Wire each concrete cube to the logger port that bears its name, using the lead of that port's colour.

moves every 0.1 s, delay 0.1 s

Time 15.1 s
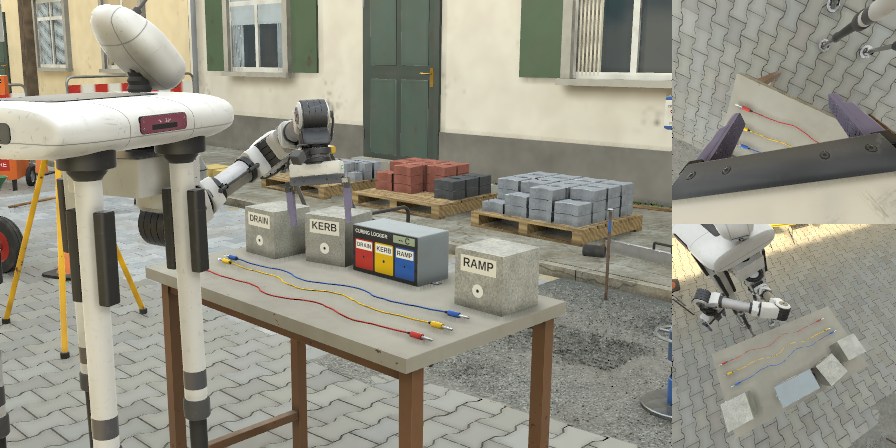C511 R494591702507598483402510518110e461562792

hold
B500501495
B499504482
B498508465
B497512449
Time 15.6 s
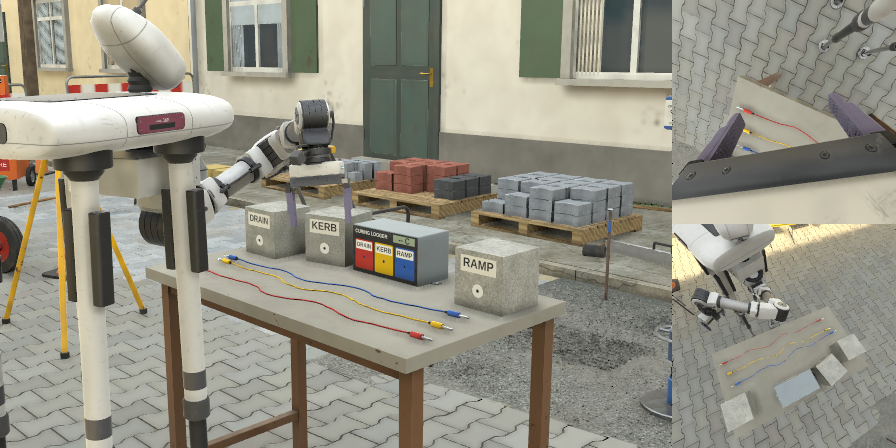C511 R494591699506598483403510521110e462562791

B496515438
B496516432
B497515434
B497513441
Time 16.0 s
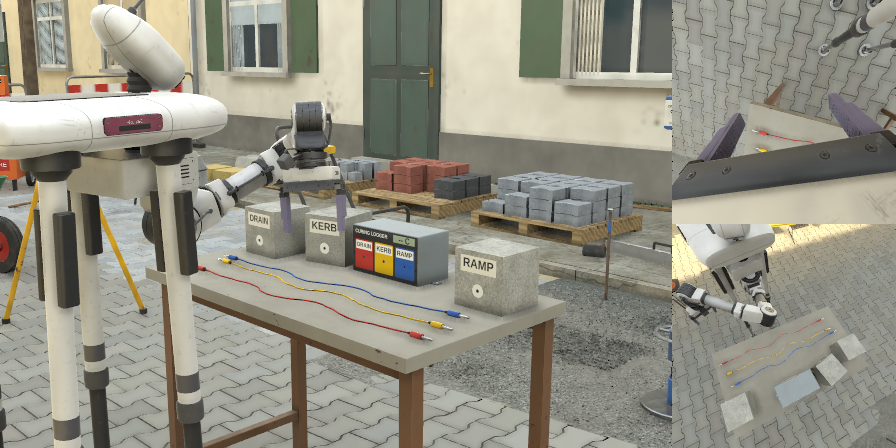C511 R490591680503598482408510538110e475562777

B497511453
B498507469
hold
hold
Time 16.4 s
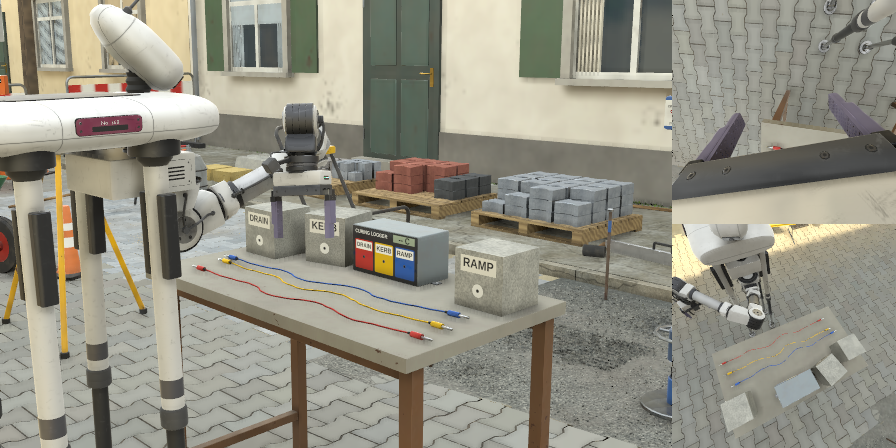C511 R486591667501598482413510549110e483562764

hold
hold
hold
hold
R501501500499498501500
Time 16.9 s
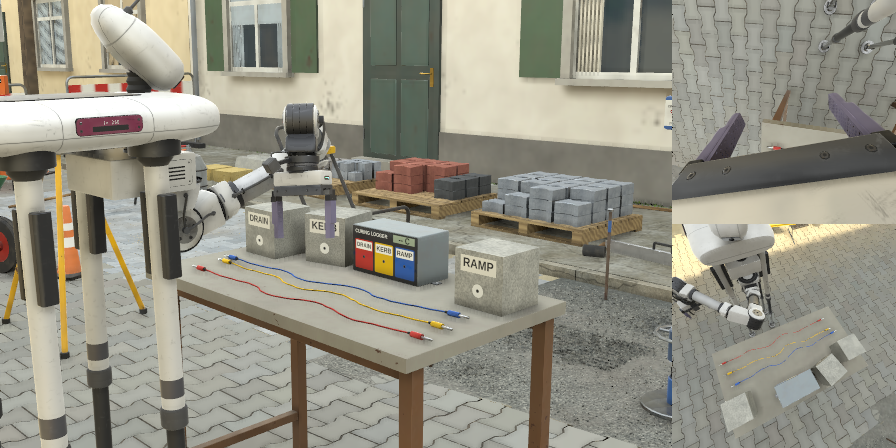C511 R486591668501598482413510549110e483562764

R503503501498495501500
R506506504497491502500
R509509506496487503500
R514513509494485503500
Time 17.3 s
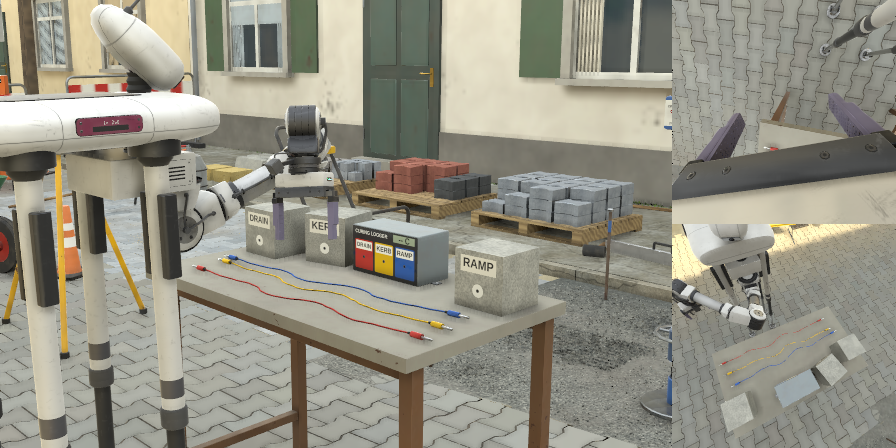C511 R488592668501598480410509542110e483563765

R519518513494483503492
R523522518493483503500
R526524520493482503477
R529527522493482502500
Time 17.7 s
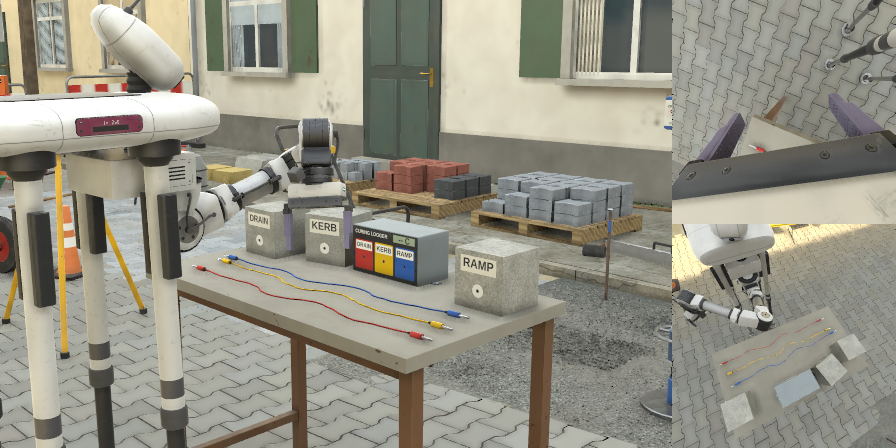C511 R495599673502596472402508520110e479570775

R532529524493483501464
R534531526493483501500
R535532528492483501478
R536533528493482500500
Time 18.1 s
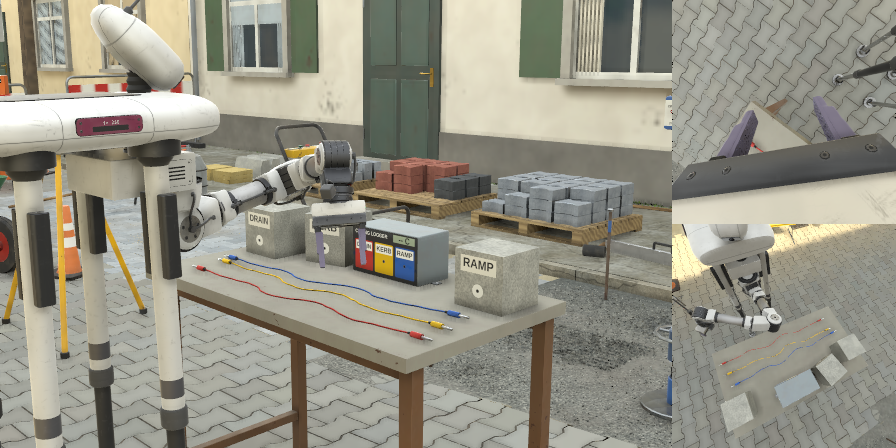C511 R507611683507593463400506495073e472581786

R536533528493482499485
R535533528493482499500
R535533528493482499495
R535532527493482498500e484531510
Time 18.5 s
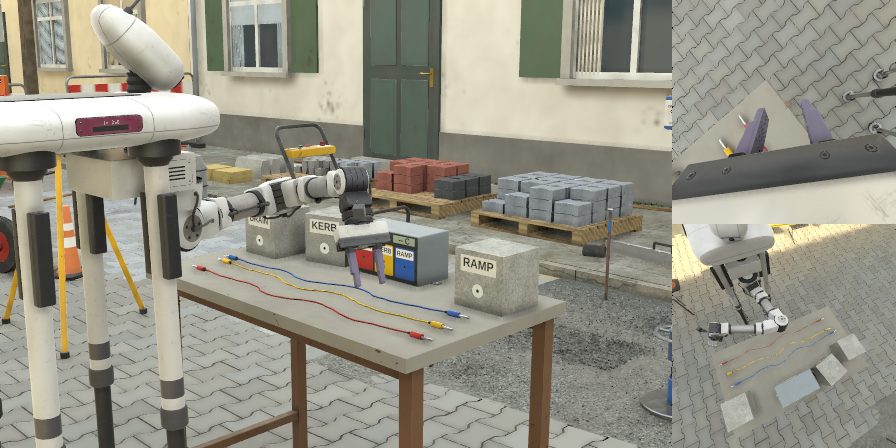C511 R522624694518589457405504469044e464592794

R533531525493483497500
R530530523493482497500
R527528521493482497500
R523525518494482496500
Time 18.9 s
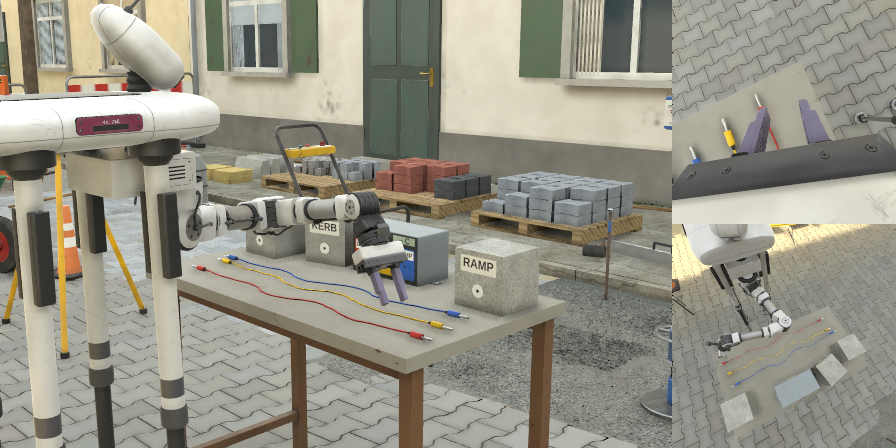C511 R536638705531583454416502446039e458604797

R520522515494482496500
R515518511494483496500
R511514507495485496500
R506510503497489496500
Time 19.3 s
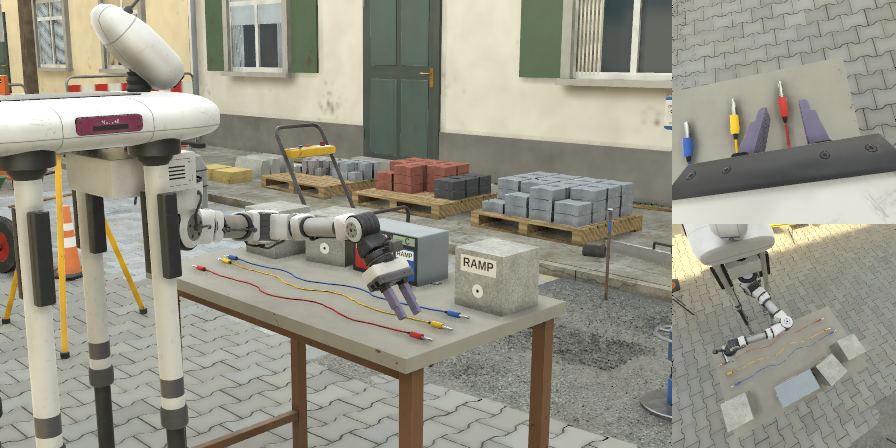C511 R544647711546577457432500427039e452613799

R502507500498493498500
R500504500499497499500
hold
hold
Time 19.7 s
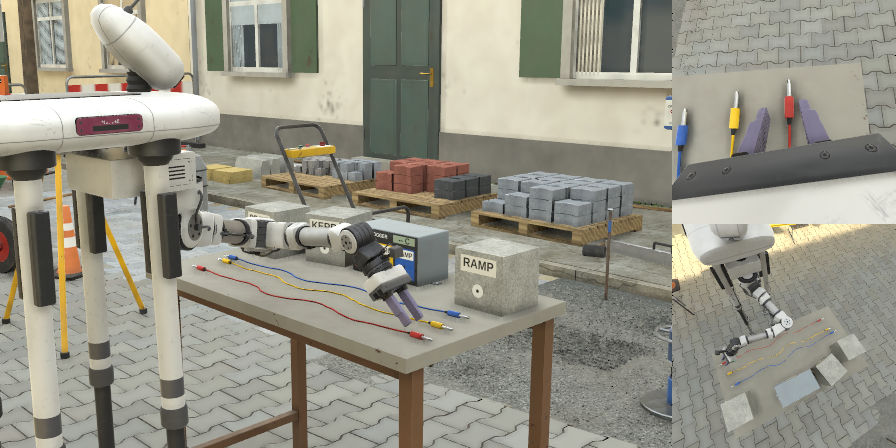C511 R545650712554574460440500420039e450618799

hold
R502502497500499500500
R504506495
R504510494
R504512495
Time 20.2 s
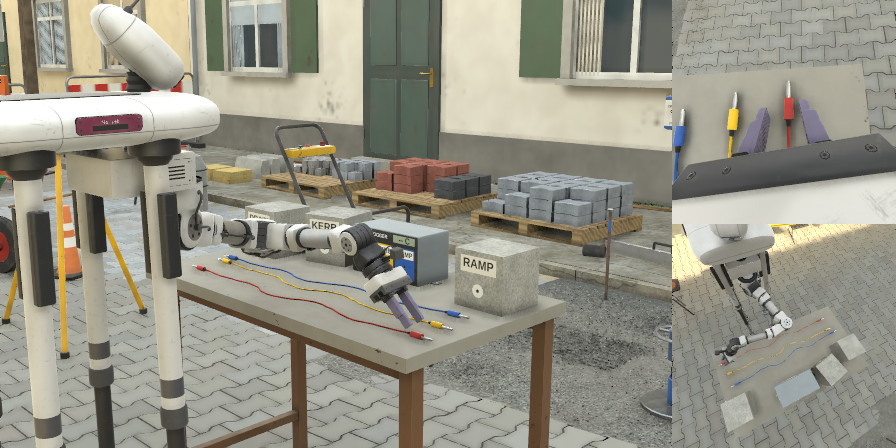C511 R546651711554574460441500419039e451618798

R502510497
R501507498
hold
R500501500
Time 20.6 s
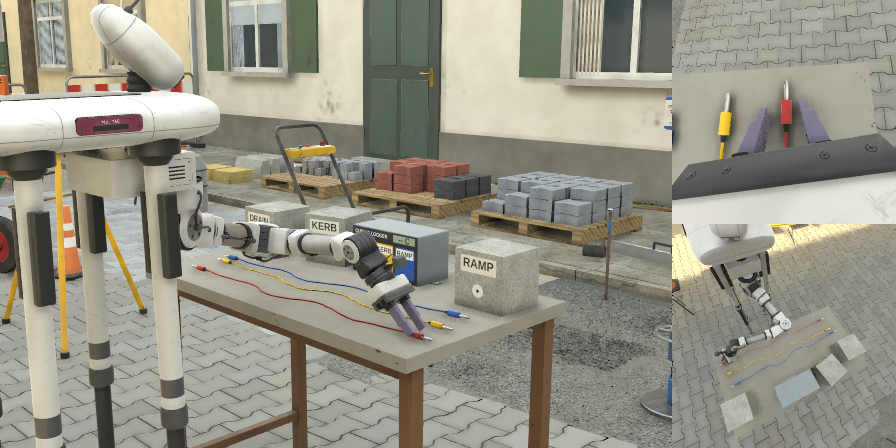C511 R547655710554574460441500419039e452620797

hold
hold
R500501500
R500503500501500500500
R501505500
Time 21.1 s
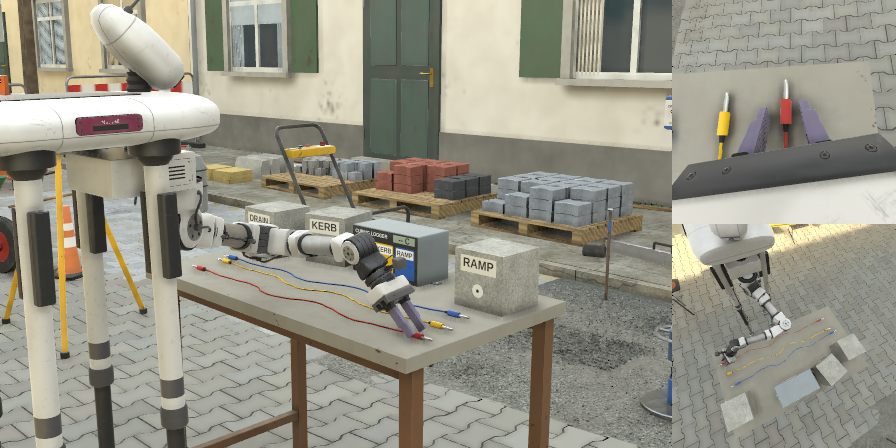C511 R547656709554574460441500419039e452621797

R501505500
R500506500
R500506500
R500500500
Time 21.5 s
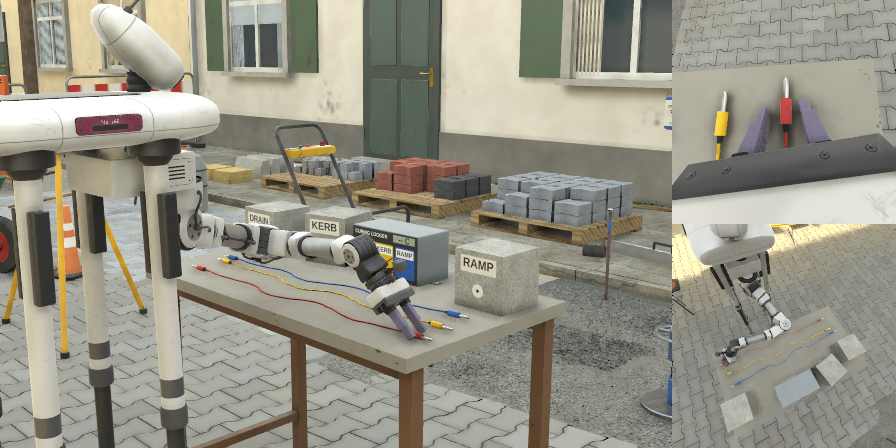C511 R547657710555574461441500419039e452621797

hold
hold
hold
hold
hold
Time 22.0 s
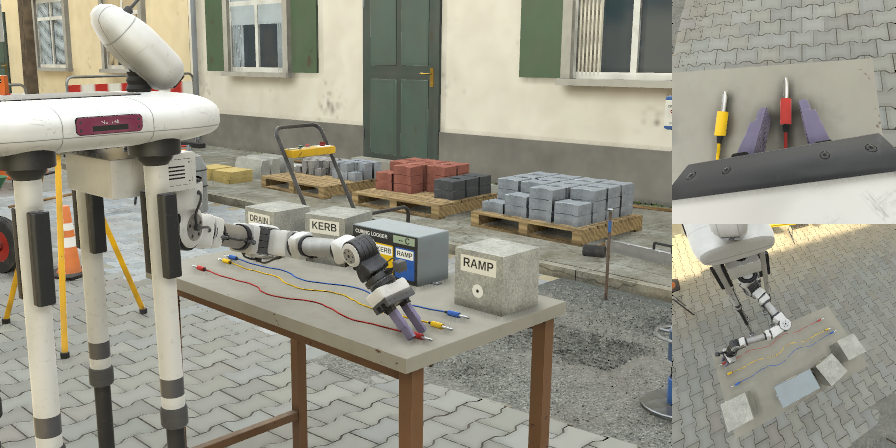C511 R547657709554574461441500419039e452621796

R500500500500500500461
hold
hold
hold
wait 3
